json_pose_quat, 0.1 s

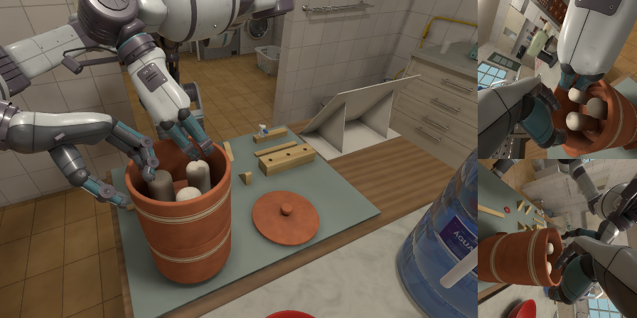R 902 -200 344, 50 50 -70, -64 76 9, 38, tips 21 28 154, 29 90 156, 6 82 152. L 823 -87 349, -12 37 -92, -97 -24 3, 48, tips 21 -23 153, 30 -92 155, 6 -92 154. Base. Camera 1247 -149 656, -71 28 -64, 35 94 2
{"right": {"position": [0.902, -0.200, 0.344], "rotation": [0.347, -0.301, 0.872, 0.169], "gripper": 0.038, "thumb": [0.021, 0.028, 0.154], "index": [0.029, 0.090, 0.156], "middle": [0.006, 0.082, 0.152]}, "left": {"position": [0.823, -0.087, 0.349], "rotation": [0.108, -0.770, 0.606, 0.164], "gripper": 0.048, "thumb": [0.021, -0.023, 0.153], "index": [0.030, -0.092, 0.155], "middle": [0.006, -0.092, 0.154]}, "base": [0.000, 0.000, 0.000]}

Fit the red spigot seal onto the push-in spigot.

{"right": {"gripper": 0.070, "thumb": [0.021, -0.009, 0.153], "index": [0.022, 0.126, 0.154], "middle": [0.008, 0.054, 0.103]}, "left": {"thumb": [0.021, -0.024, 0.153], "middle": [0.006, -0.093, 0.154]}}
